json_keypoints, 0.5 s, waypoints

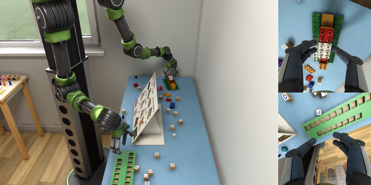R 358 -266 907, 0 0 -100, 0 -100 0, 43, tips 0 -31 145, 12 30 147, -12 30 147. L 306 694 807, -6 -1 -100, 85 52 -5, 38, tips 0 27 145, 12 -28 147, -12 -28 147. Base. Camera 783 -926 1693, -37 77 -53, 91 41 -3
{"right": {"points": [358.0, -266.1, 1026.9, 358.3, -234.2, 907.0, 358.5, -297.6, 906.9], "thumb": [0.0, -30.8, 145.5], "index": [11.5, 29.6, 146.8], "middle": [-11.5, 29.6, 146.8]}, "left": {"points": [313.1, 694.6, 927.0, 330.9, 708.6, 805.7, 282.0, 678.4, 808.7], "thumb": [0.0, 27.0, 144.7], "index": [11.5, -27.6, 146.6], "middle": [-11.5, -27.6, 146.8]}, "base": [0.0, 0.0, 0.000]}

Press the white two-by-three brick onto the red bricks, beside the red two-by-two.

{"right": {"points": [358.3, -265.7, 1026.9, 358.5, -233.2, 907.0, 358.8, -297.5, 906.8], "thumb": [0.0, -31.1, 145.5], "index": [11.5, 30.5, 147.0], "middle": [-11.5, 30.5, 147.0]}, "left": {"points": [327.8, 699.3, 949.5, 346.9, 714.1, 828.1, 295.4, 682.3, 831.2], "thumb": [0.0, 29.0, 145.2], "index": [11.5, -28.5, 146.6], "middle": [-11.5, -28.3, 146.8]}, "base": [-0.4, -0.3, 0.000]}
